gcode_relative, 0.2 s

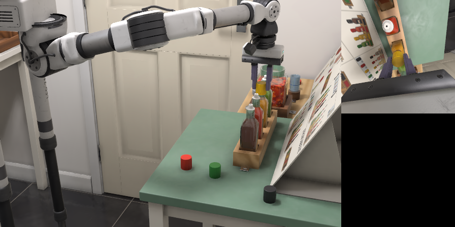R 836 144 170, 0 0 -100, -99 16 0, 29. Base. Camera 892 -1272 712, -21 89 -41, 98 22 -3

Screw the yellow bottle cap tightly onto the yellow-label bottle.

G91 G1 X0.4 Y-0.8 Z-0.2 A0.1 B0.0 C-12.0 S0.1
